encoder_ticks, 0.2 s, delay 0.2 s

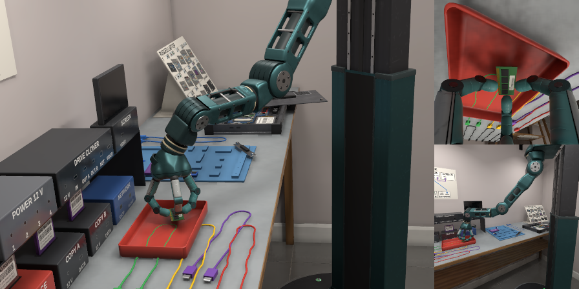R joints -7 34 56 -24 -64 -111, 623 63 28, 10 24 -96, -63 76 13, 25, tips 0 -25 137, 21 12 137, -11 6 131. Torso joints 724. Base. Camera 1215 1138 602, -53 -79 -31, -82 57 -6
1966,2432,2690,1779,1317,782,25,0,-25,137,21,12,137,-11,6,131,724,0,0,2048

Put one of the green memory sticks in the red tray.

1966,2443,2620,1765,1372,809,10,0,-17,131,11,1,130,-11,7,131,724,0,0,2048
